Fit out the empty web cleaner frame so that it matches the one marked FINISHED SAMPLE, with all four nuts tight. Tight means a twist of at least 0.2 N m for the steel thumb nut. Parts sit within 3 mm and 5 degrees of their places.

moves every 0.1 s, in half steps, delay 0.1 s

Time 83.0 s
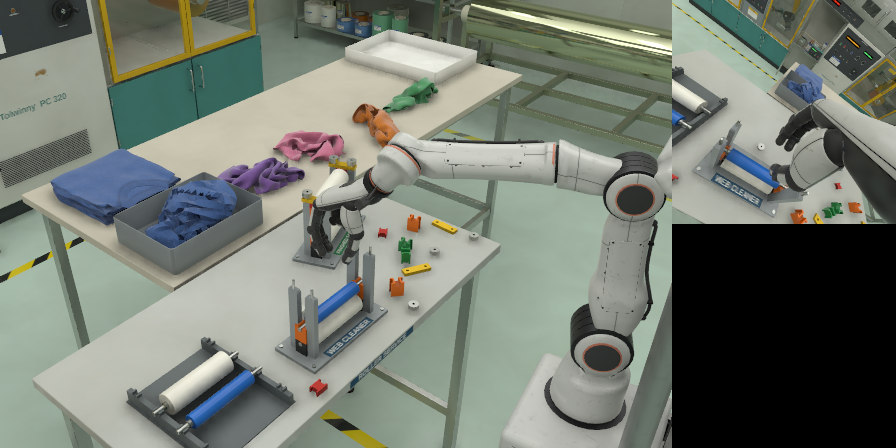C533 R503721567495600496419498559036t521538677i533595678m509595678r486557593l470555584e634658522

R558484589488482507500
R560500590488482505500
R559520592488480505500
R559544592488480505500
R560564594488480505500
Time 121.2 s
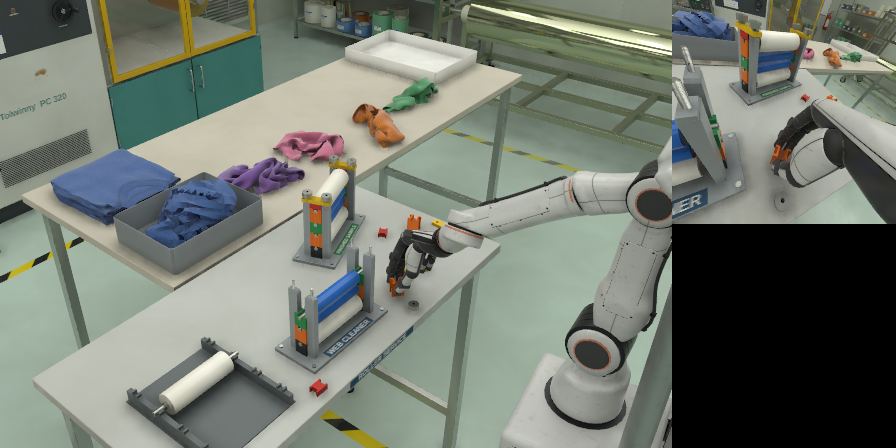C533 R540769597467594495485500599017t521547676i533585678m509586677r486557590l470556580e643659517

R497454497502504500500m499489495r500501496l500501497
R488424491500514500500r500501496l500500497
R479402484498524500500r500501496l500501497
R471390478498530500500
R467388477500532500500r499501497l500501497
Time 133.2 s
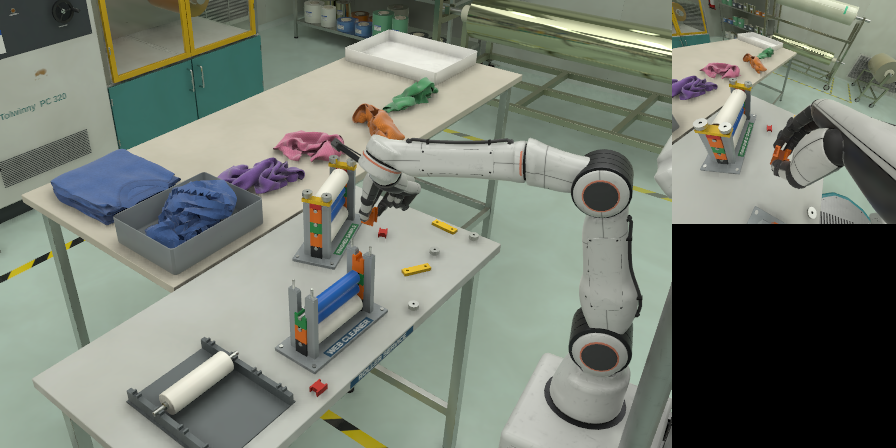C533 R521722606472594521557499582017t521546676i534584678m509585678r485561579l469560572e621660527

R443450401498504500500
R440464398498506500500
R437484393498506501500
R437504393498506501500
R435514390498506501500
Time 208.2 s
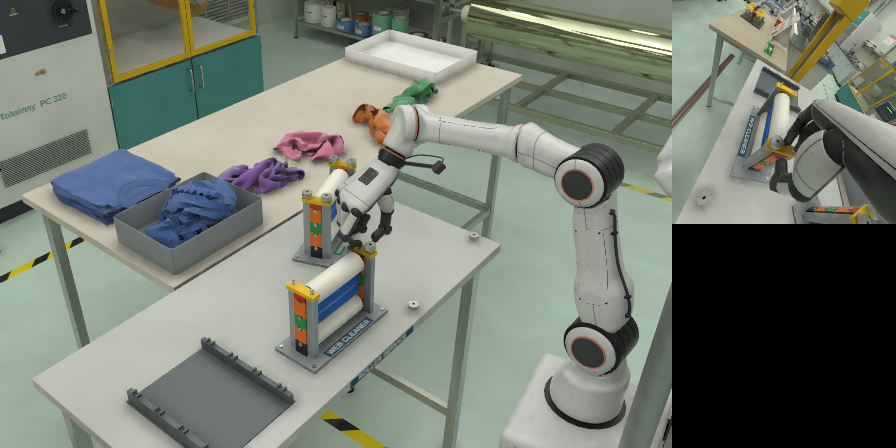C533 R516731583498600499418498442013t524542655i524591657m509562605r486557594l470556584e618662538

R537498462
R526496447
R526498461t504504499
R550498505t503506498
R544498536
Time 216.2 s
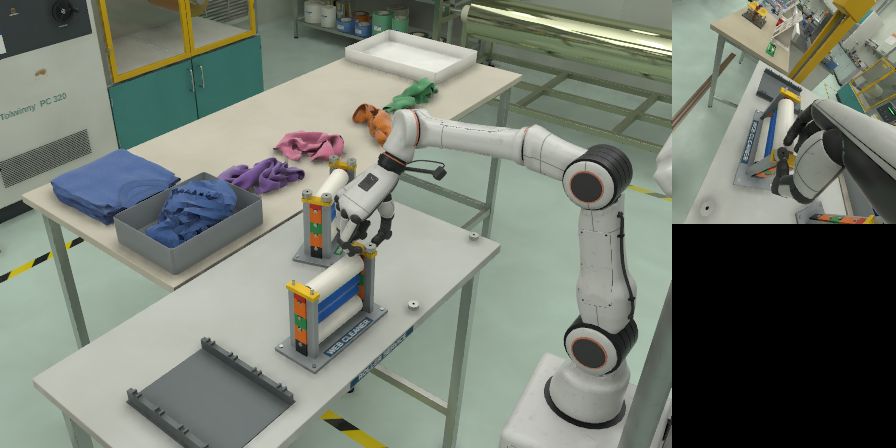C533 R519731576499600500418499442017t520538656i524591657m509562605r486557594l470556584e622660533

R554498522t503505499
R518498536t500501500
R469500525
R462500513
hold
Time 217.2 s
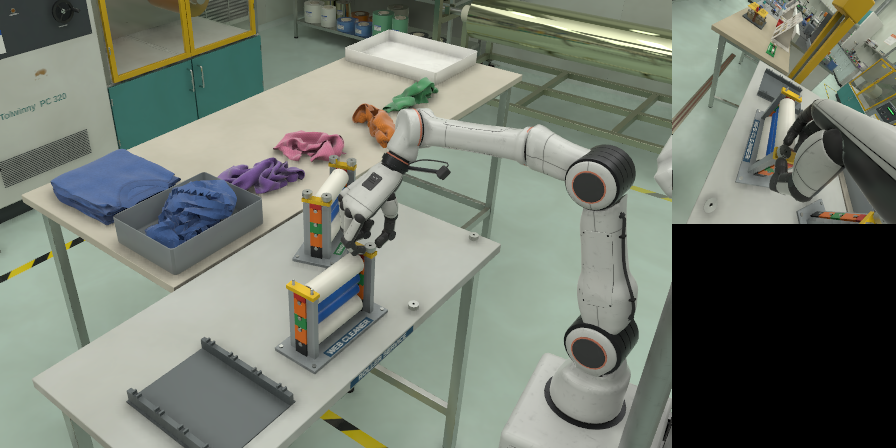C533 R520731578499600500418499442014t525542655i524592657m509562606r486557594l470556584e622660534

R548458512500494502500
R582472519500490502500
R597508523500488500500
R593548522500488498500
R570584518499492496500
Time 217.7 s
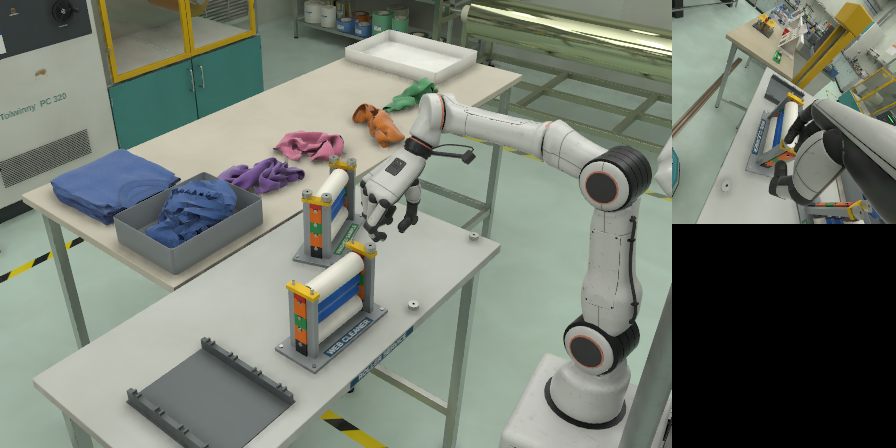C533 R535725582496600501422498437021t524537655i524596657m509562606r486557594l470556584e629659530

R546604512499494496500
R525614506
R512610501500498498500
R508592500
R506574500
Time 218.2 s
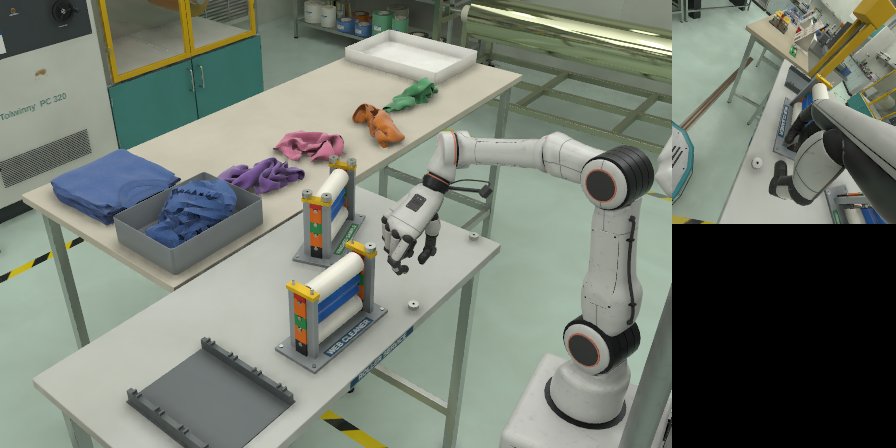C533 R546751585498600500425498434021t524537655i524596657m509562606r486557594l470556584e628659532

R504552499
R504532499
R502514499
R502504499
hold
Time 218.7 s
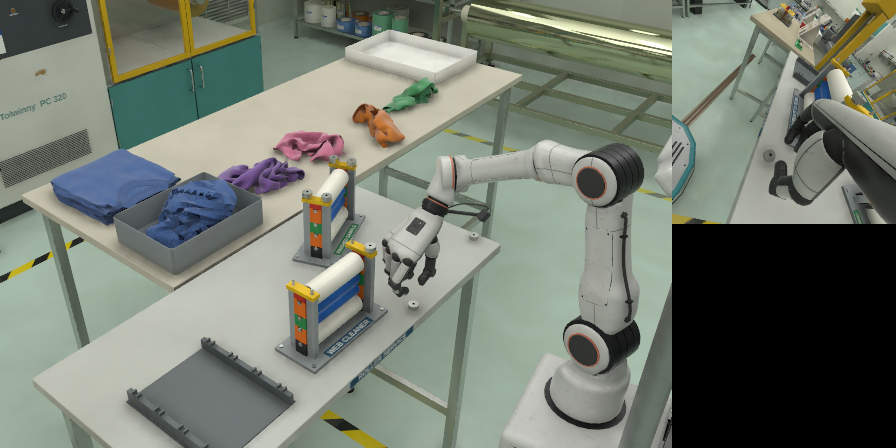C533 R547765585498600500425499434021t524537655i524596657m509562606r486557594l470556584e626660535

hold
R501514494500498500500
R501532488498498500500
R501546490
R502548492500500500500t501506500i501497500
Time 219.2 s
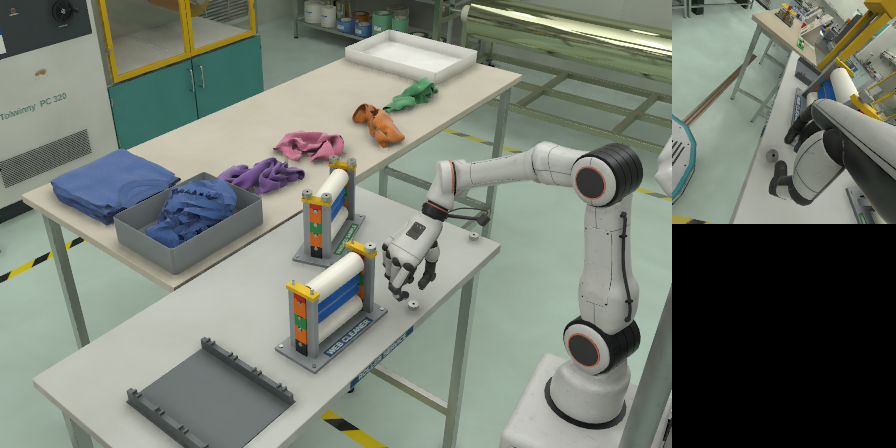C533 R547768583498600500426498433021t524537655i524596657m509562606r486557594l470556584e625660536

R503540497t501509500i501495500
R502528499t501507500i501495500
R502514499t500502500i500495500
Rt499495500i500495500
R500498500i500495500
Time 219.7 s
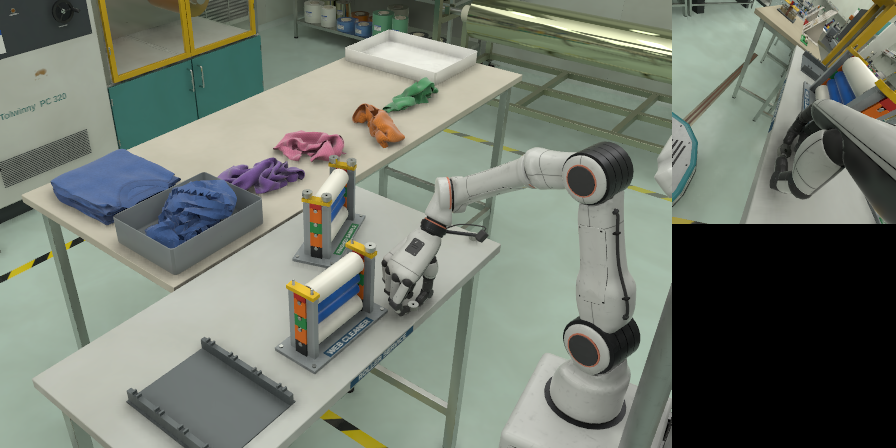C533 R547778583499600499426499433011t525544655i525591657m509562606r486557594l470556584e623661539

Ri501494500
Ri501494500
Ri501494500
Rt501504499i500499499
Rt501507499i500498498m500500498r500500498l500500499
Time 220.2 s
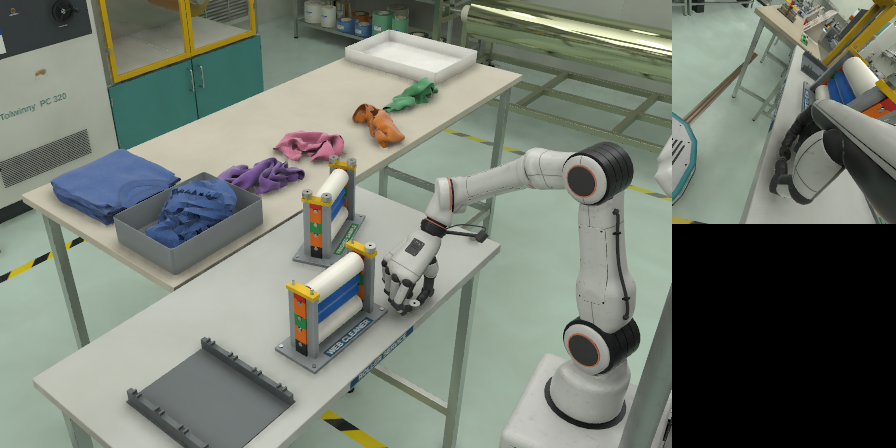C533 R547778583498600500426499433012t524539655i526583657m509562605r486557594l470556584e623661539

R502494499t501509498i500496497m500499495r500500496l500500496
R500476500i501494497r500500496l501500496
R500450500m500500495r500500496l501501496
R498416501t501507498i501493497m500500495r500500496l501501496
R498390501r500500496
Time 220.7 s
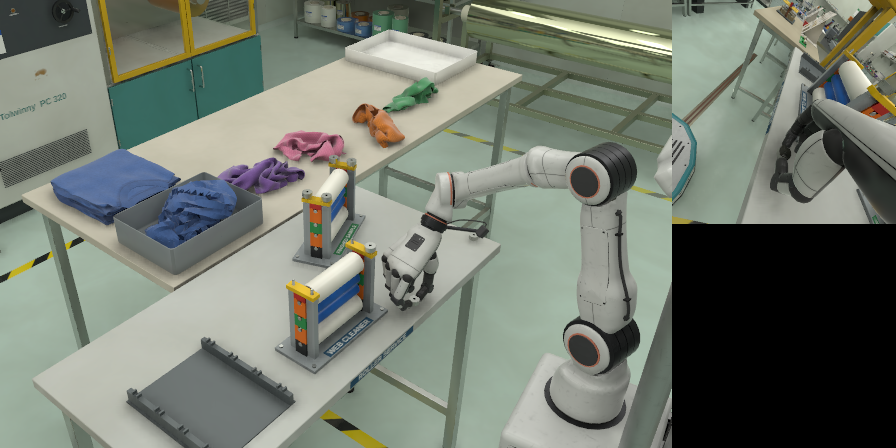C533 R547772583498600500426498433009t524542655i525584657m509561600r486557590l470556580e624660537

R496378501m500500496r500501496l500501497
R492374500499498498500m500500496r500501496l500501497
R485374500
R472378503499496498500m500500496r499501496l500501497
R445396504498494500500
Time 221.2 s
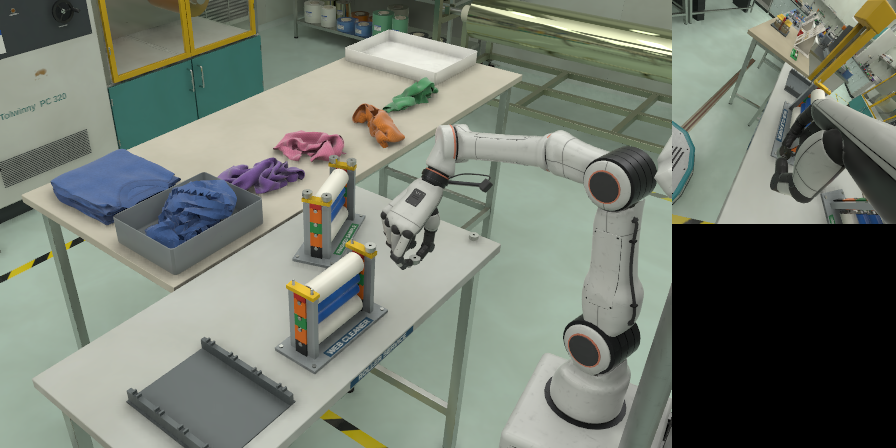C533 R545741583498600500427499432008t524543655i525584657m509561593r486558583l470558575e630659530

R414418507498492500500m500501497r499502498l500501498
R391450507498488500500
R384478507500488500500t501507497m500502499r500502499
R397504507500490502500
R418518504500492502500r500502499
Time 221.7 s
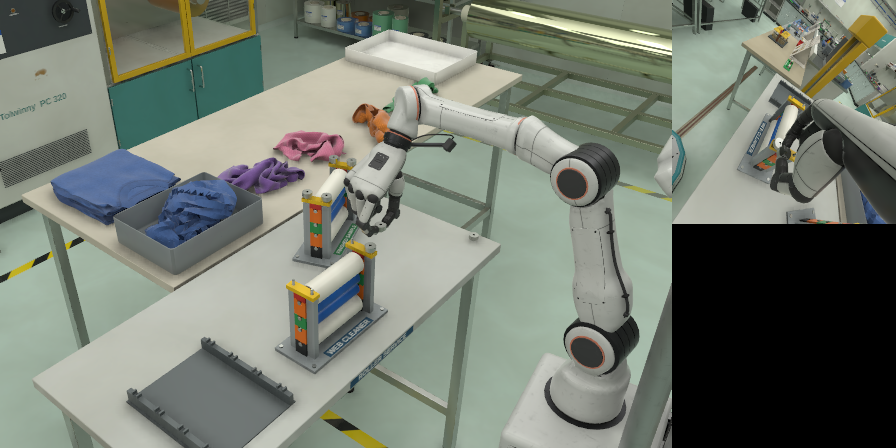C533 R522722584499600500433499426009t524543655i525584657m509563589r486560580l469559573e615663542

R450524504501494504500
R475524502501496504500
R492514500
hold
hold
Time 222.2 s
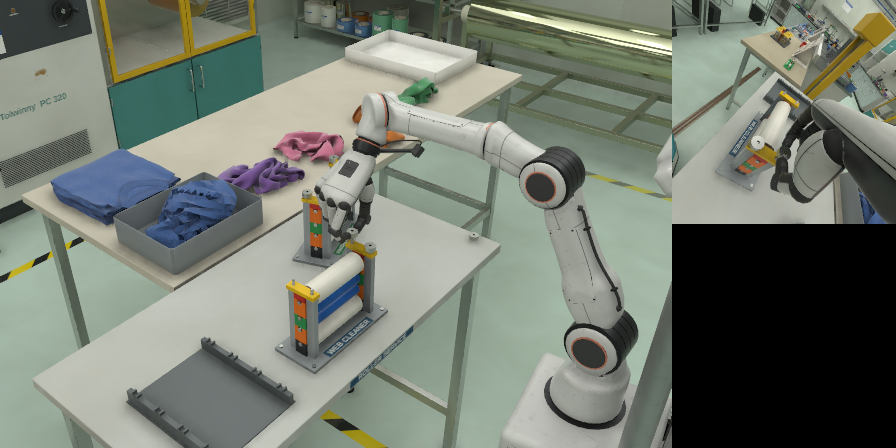C533 R509727585499600499437499423009t524543655i525584657m509564589r486561580l469559572e605668548

R502498500
hold
R503502503500500502500
R503504503
R503506503498502501500
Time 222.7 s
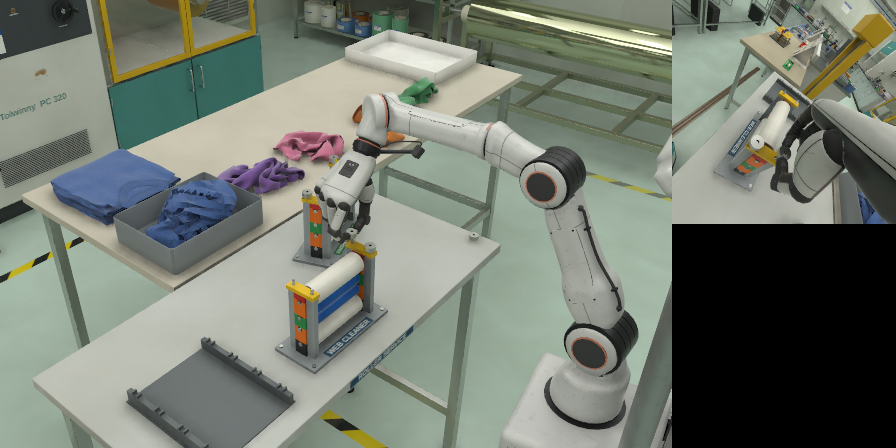C533 R509727585497600499437498423009t524543655i525584657m509564589r486561580l469559572e605668548

R502506500
R502508499
R502508499
R502508499
R502506499
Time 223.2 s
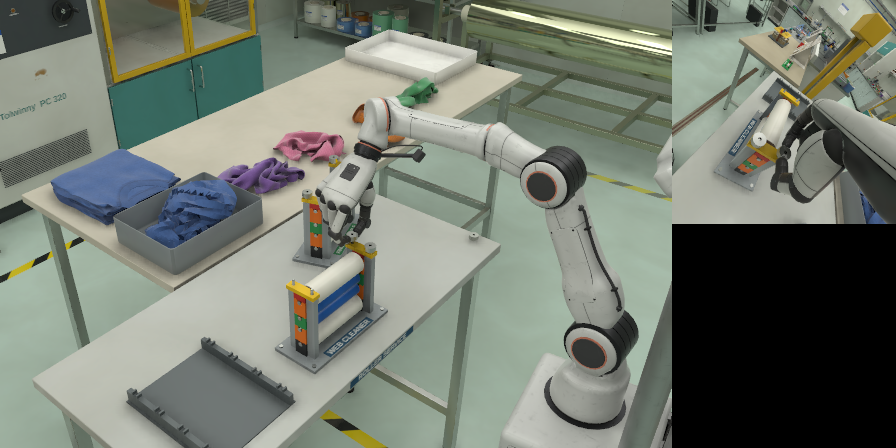C533 R509730586497600498436497423009t524543655i525584657m509564589r486561580l469559572e606668548

hold
R502500500
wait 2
Rt500503499i500497499
Rt500499500i500499500
Ri500501500
Rt500499500i500502500
Rt500498500i500502500
Rt500497500i500503500
Rt500496500i500503500
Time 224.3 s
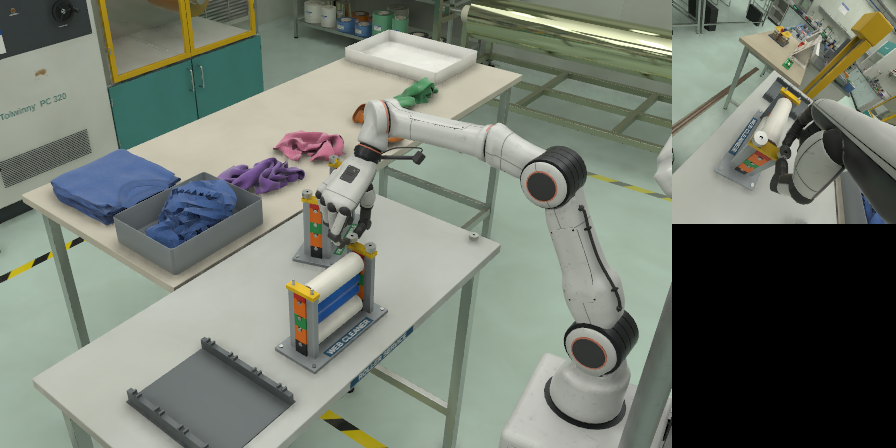C533 R509731586497600499436497423012t524541654i525586657m509564589r486561580l469559572e606668548

Rt500499500i499504500m500499503r500499502l500499502
Rt500502500i499504499m500499508r500496505l501497504
Rt501504500m500498510r500496506l501497508
Ri500501500m499499510r500498508l501499505
R504498501502500499500m499500508l500499503
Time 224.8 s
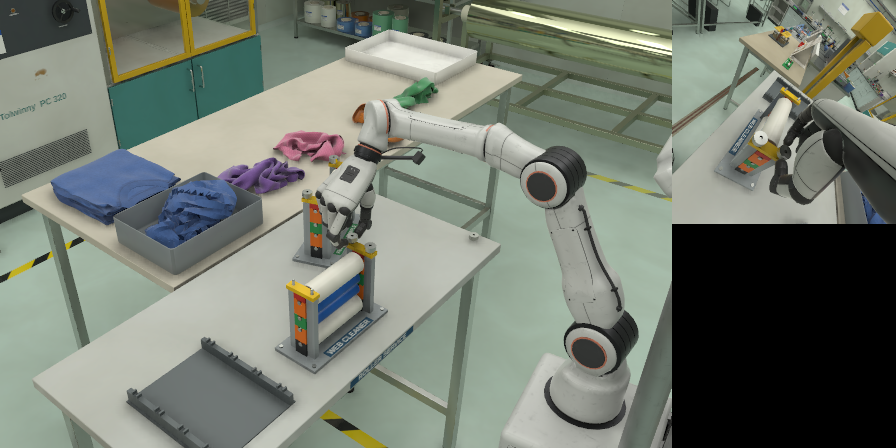C533 R509731586497600498436497423015t524540654i524591656m509562597r486557585l469556577e606668548

R506500501503500497500r500501505l500500502
Rr500500503l500500502
Rr500500503l501500502
Rm500500501l501500502
Rr500500502l501500502
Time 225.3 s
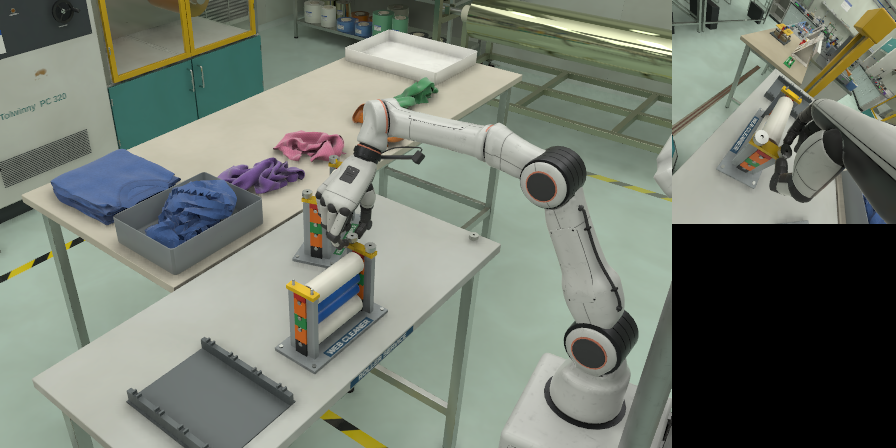C533 R510731586499600500436499423014t524542654i525592657m509562604r486557592l470556582e606668548

R500496516l500500502
R497496545
R483498533
R459498481
R472496449
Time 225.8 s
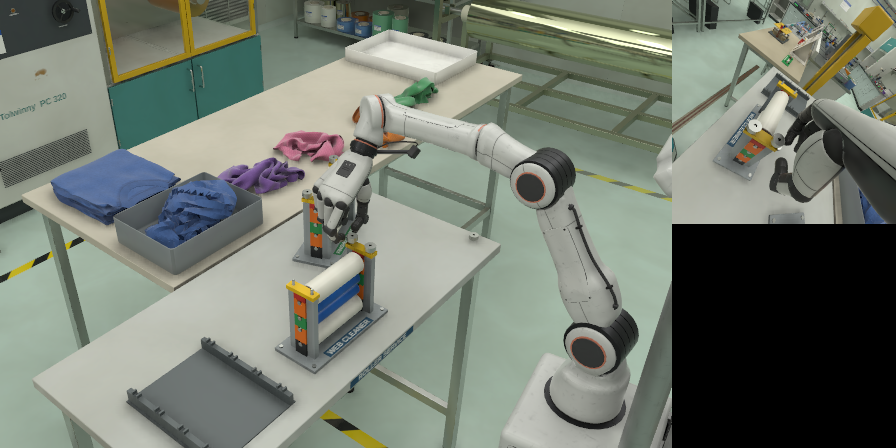C533 R507731591499600499436498423014t525542654i524592657m509562605r486557594l469556584e602671552

R518496463
R544496472
R539498454500500502500
R536498466t504504499
R547498516t503506499
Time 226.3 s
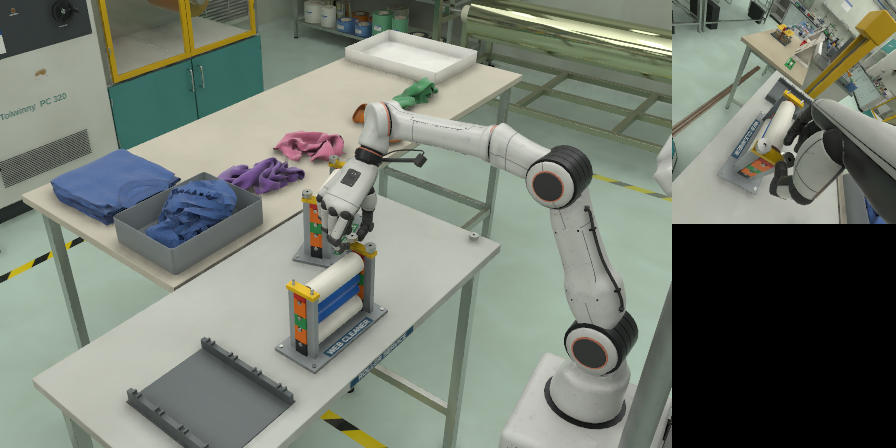C533 R511731581498600500436499423018t524538655i525592657m509562605r486557594l469556584e607666545

R533498548
R489498534t499500500
R460500527t499499500
R464500544
R467500531i500497499
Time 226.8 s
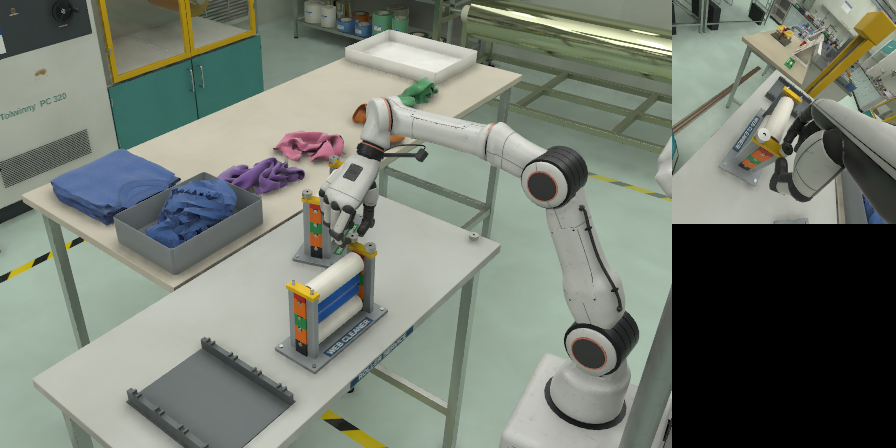C533 R510730589498600500436499423015t525542654i524595658m509562605r486557594l469556584e606668548

R456500480i500496498
R470498449i500498499
R516496461
R547494471
R541496455
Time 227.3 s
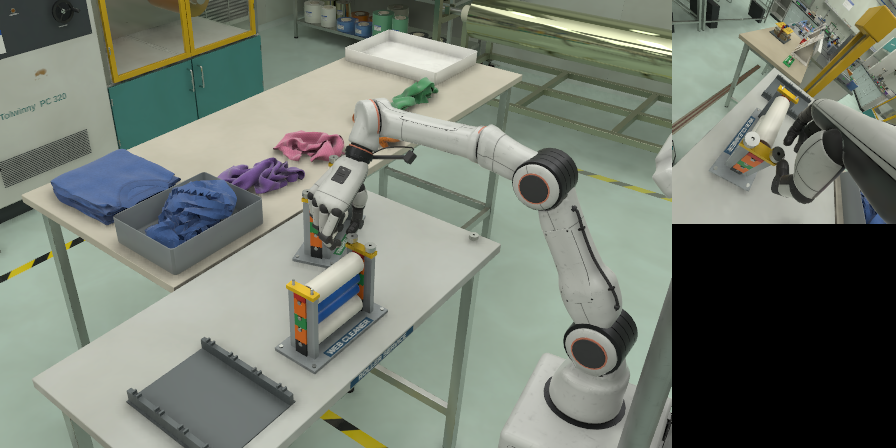C533 R507731586499600500436500423016t521539655i524592656m509562605r486557594l469556584e603670549

R535498468t505504499
R547498518t503506498
R533500548
R487498534t499500500
R461500525
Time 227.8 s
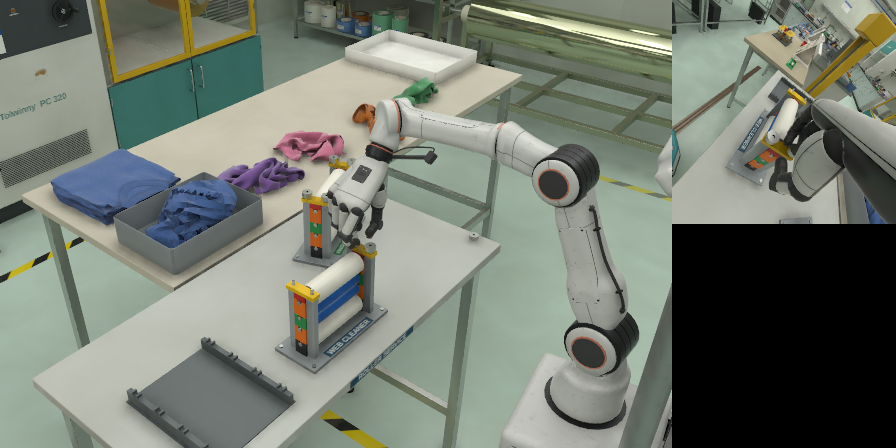C533 R515730586498600500436498423013t525542654i525592656m509561605r486557594l469556584e610665545

R464500544
R469500531
R457498481
R472496449
R516496461
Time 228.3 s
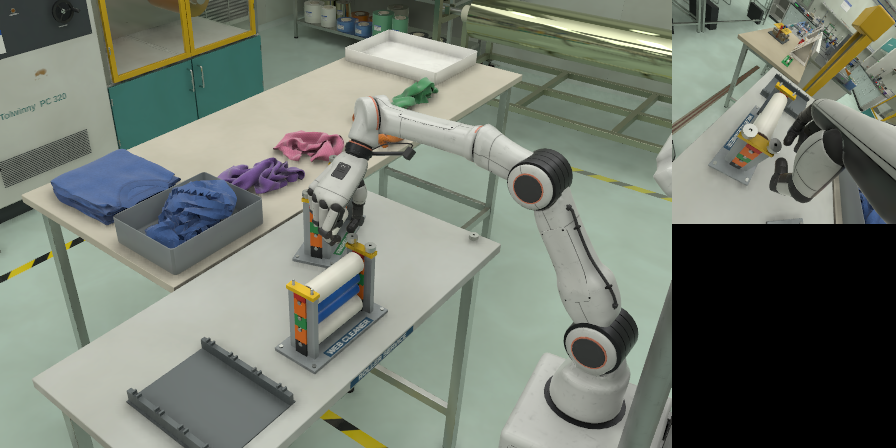C533 R504731588499600499436499423013t524542654i524592656m509562605r486557594l469556584e601671552

R544496472
R538498456
R535498468t505504499
R547498516t504506499
R533498548t501504499
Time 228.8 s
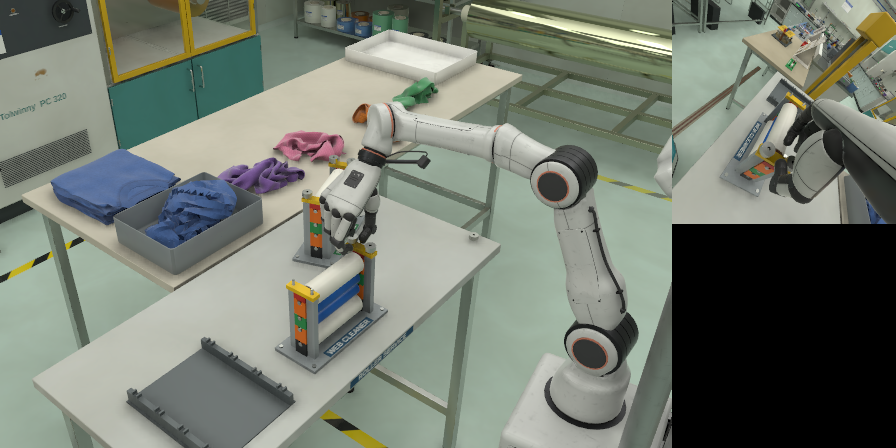C533 R513731581498600500436499423014t525541654i524592656m509562605r486557594l469556584e609665544

R489498534t499500500
R461500525
R464500544
R467500533
R457500481
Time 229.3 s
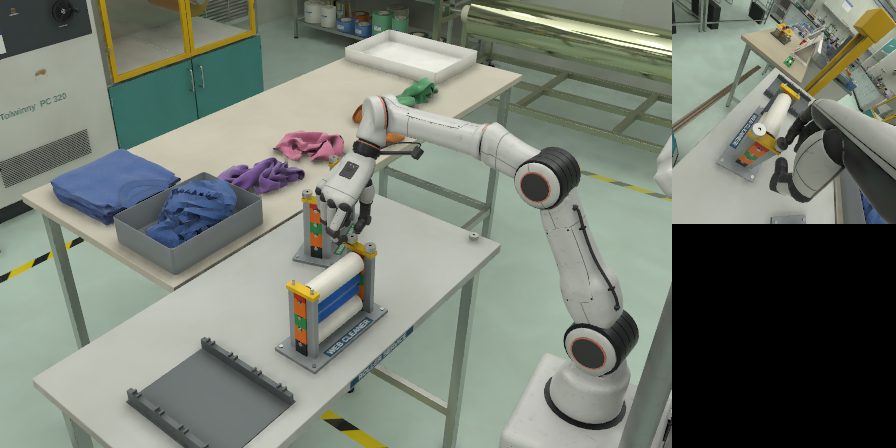C533 R509730592499600500436499423014t524542654i524594657m509562605r486557594l469556584e604670550

R472498449
R516496461
R544496472
R541496455
R535496468t505504499
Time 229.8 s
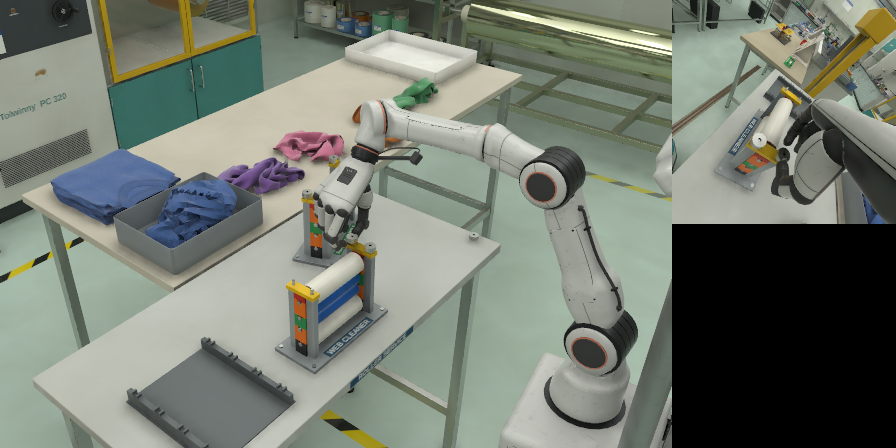C533 R509731584498600500436499423017t521538655i524592656m509561605r486557594l469556584e605668547

R547498516t504506499
R533500548t501503500
R489500536t499500500
R460500527
R464500544
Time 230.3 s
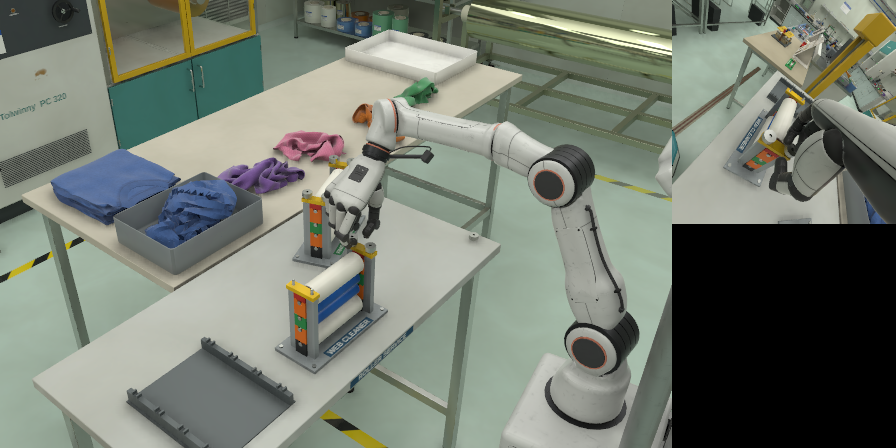C533 R513730586498600499436498423013t525542655i525593657m509562605r486557594l469556584e608667547

R467500531
R456498480
R472496449
R516496461
R546496473
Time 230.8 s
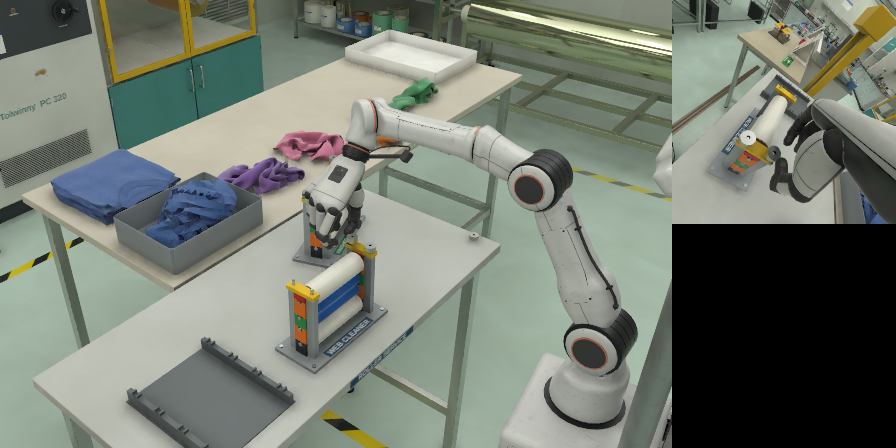C533 R504731586499600500436500423014t523541655i524592656m509562605r486557594l469556584e601671550

R540498457
R535498468t505504499
R547498516t503506499
R532498545
R482498528t499500500
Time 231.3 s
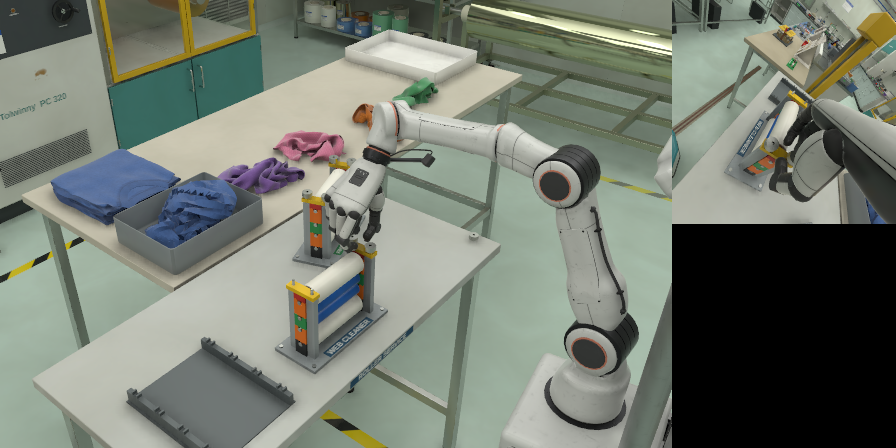C533 R516731584498600501436499423013t525543654i524592656m509561605r486557594l469556584e610665544

R456500503
R471500501
hold
hold
hold
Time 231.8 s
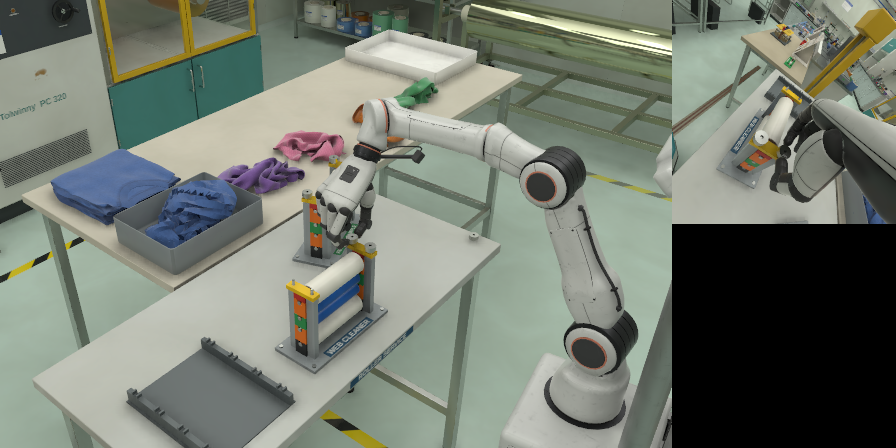C533 R510731586499600500436499423013t524542654i525592656m509562605r486557594l469556584e605668548

hold
R498500531
R491500551
R469500515
R459498460
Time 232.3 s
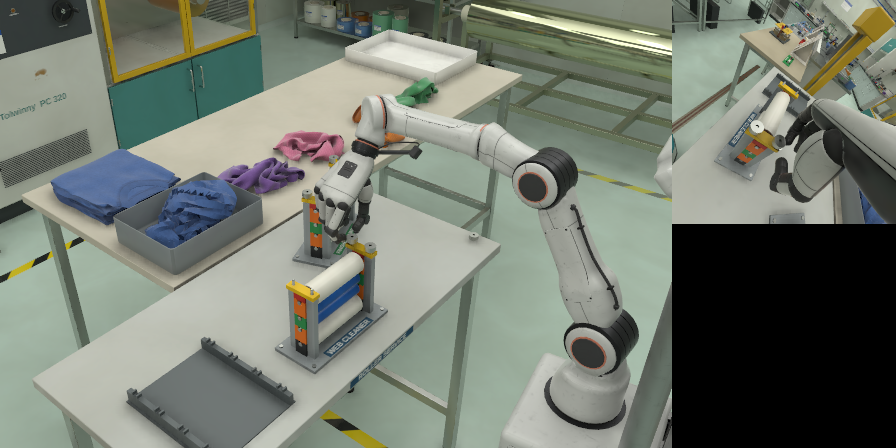C533 R508731592498600500436499423013t524542654i524592657m509562605r486557594l469556584e603670551

R490496450
R534496472
R546496466
R537498454498502501500t505502500
R540498488t505505499
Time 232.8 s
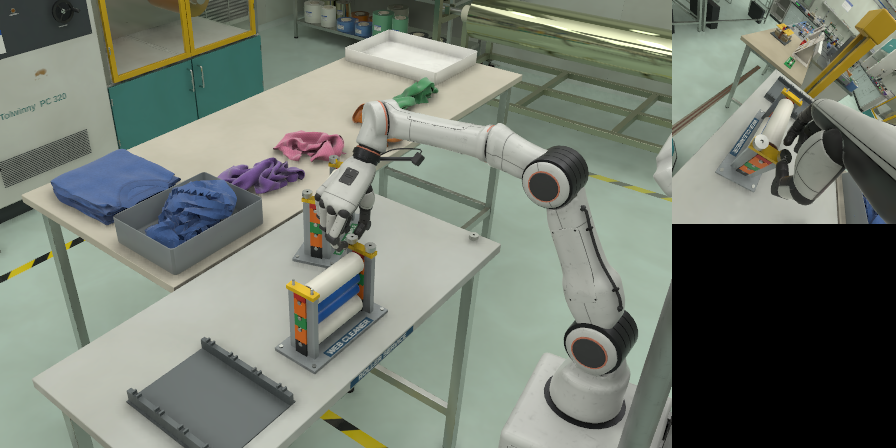C533 R510731583498600500436499423018t522537656i524592656m509561605r486557594l469556584e606667546

R546498539t503506499
R513500547t500501500
R468498527
R457498532
R467500547t499499500
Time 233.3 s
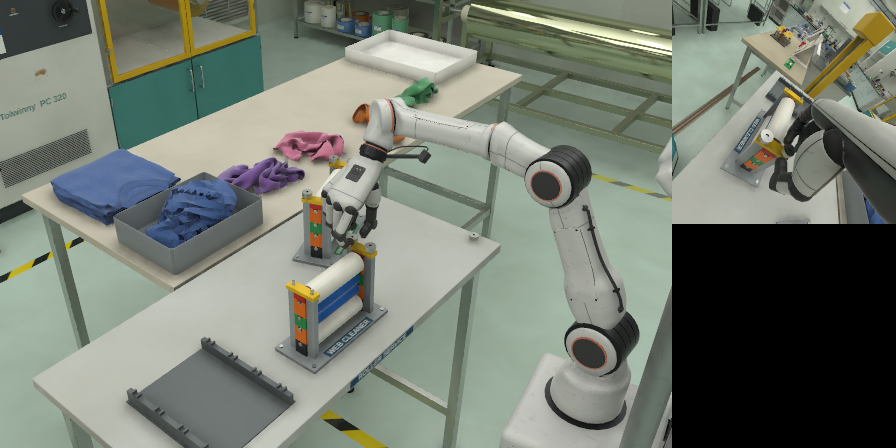C533 R511730587498600499436498423014t525542655i525593657m509562605r486557594l469556584e607667547

R465500509
R457498458
R491496448
R537496470
R548496467
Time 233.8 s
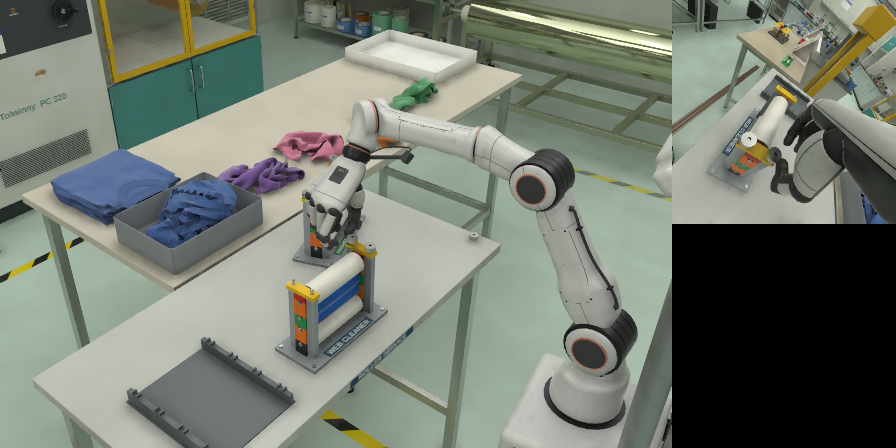C533 R505731586499600500436499423015t521541655i524592656m509562605r486557594l469556584e601670550

R537496454t505503499
R540498490
R546500539t503506498
R513500547t500501500
R468498527
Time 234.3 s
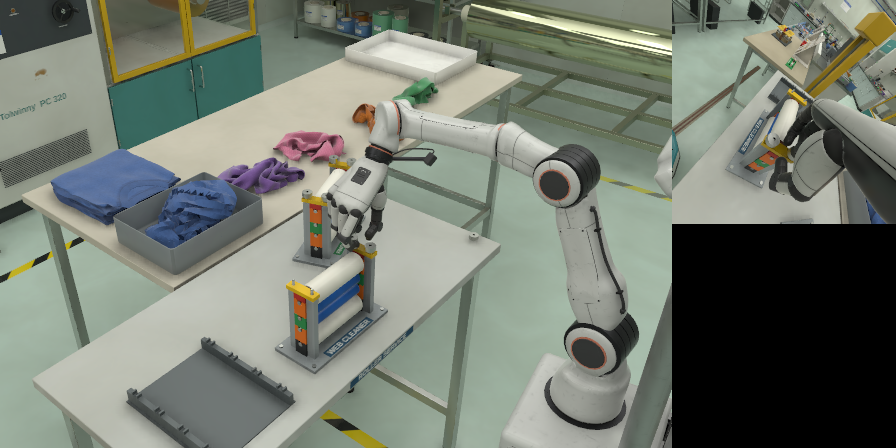C533 R516731586498600500436498424012t526543654i525592656m509561605r486557594l469556584e611665545

R457498532
R467500547t499499500
R465500509
R457498458
R490496450
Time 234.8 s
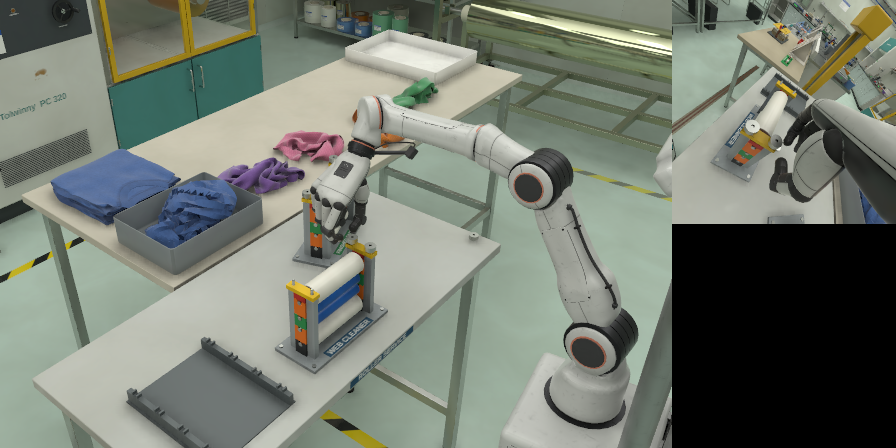C533 R505731590499600499436498423013t525542654i524592656m509562605r486557594l469556584e601671552

R537496470
R548496467
R537496454t504502500
R538498489t504505499
R546498539
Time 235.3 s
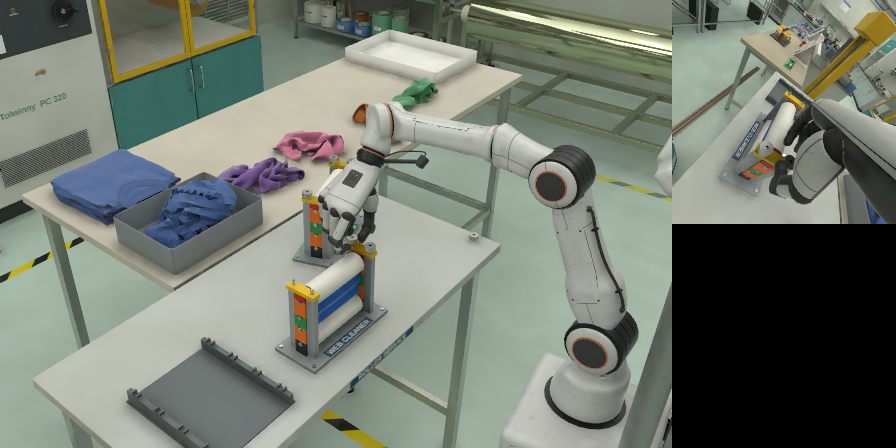C533 R512731580498600499436498423015t524540655i524592656m509562605r486557594l469556584e608666544

R513500547t500501500
R470498527
R456500534i499500500
R467502549
R463500509
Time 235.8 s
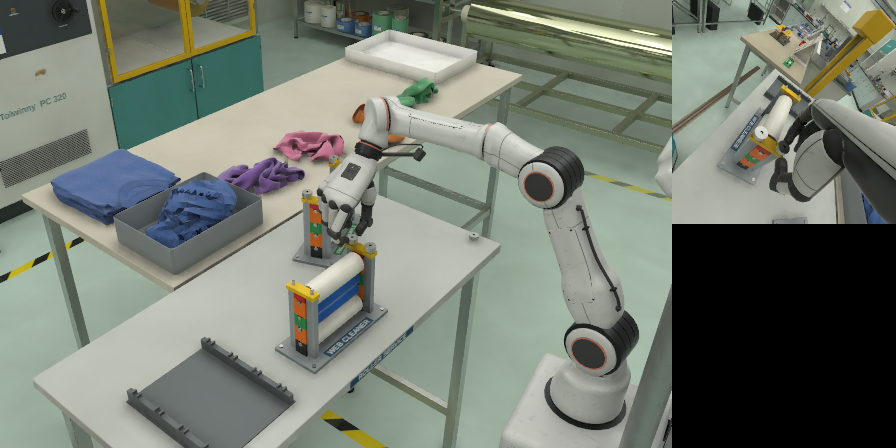C533 R509731590498600499436499423014t525542655i524594657m509562605r486557594l469556584e605669549

R457496458i500497499
R490496450i500499500
R536496472
R548496467
R537498454
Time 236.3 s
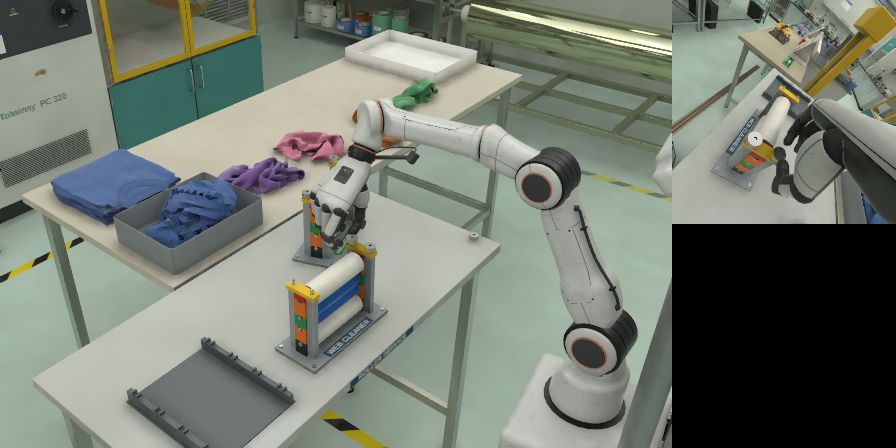C533 R508731585499600500436499423016t521539655i524592657m509561605r486557594l469556584e604669548

R540498488t505505499
R545498534t503506498
R508498541t501501499
R463500515t499499500
R458500502
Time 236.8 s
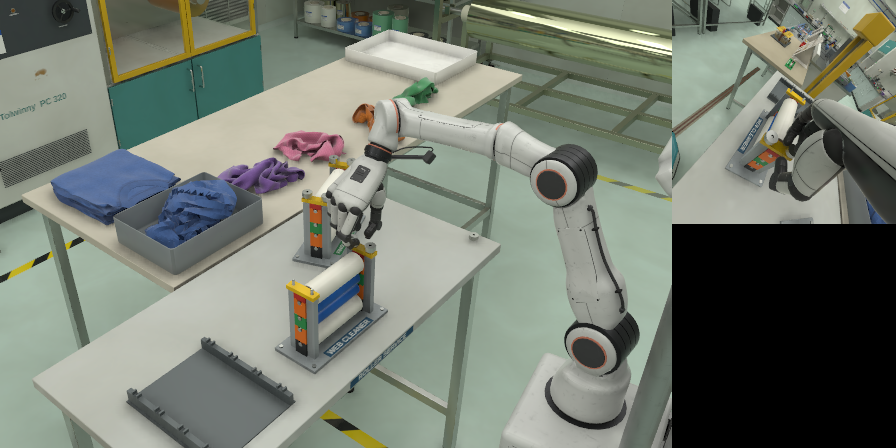C533 R514731585498600498436498423011t526543654i526589656m509562605r486557594l469556584e609666546

R476498506
hold
hold
hold
hold
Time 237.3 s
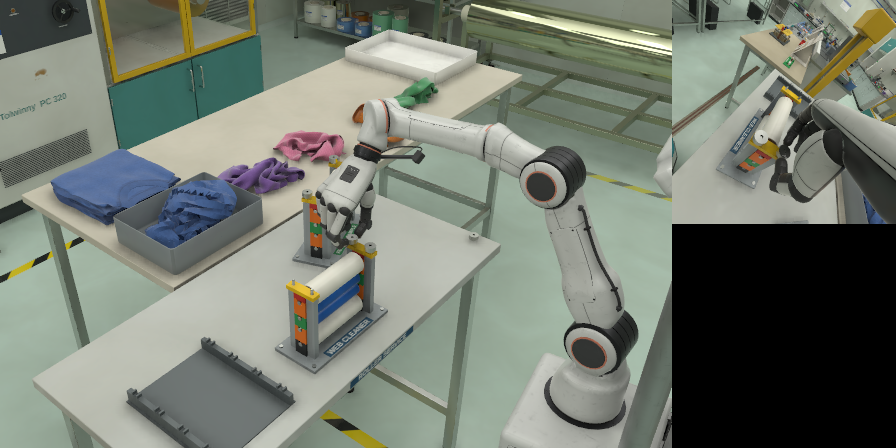C533 R510731586498600499436498423013t524542655i525591657m509562605r486557594l469556584e605668548

R494474499500496500500t499495500i499505500
R481456495500492500500
R449470489500482500500
R420502483500472500500
R414552482500472500500
